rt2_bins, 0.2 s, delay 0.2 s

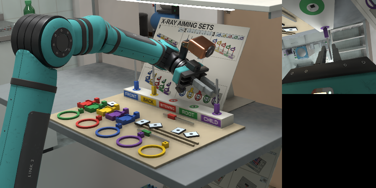R 757 245 107, 33 -87 -36, 93 36 -1, 20. Camera 92 -961 545, 32 90 -31, 94 -35 -4

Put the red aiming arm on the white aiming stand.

0 122 127 124 156 140 130 209
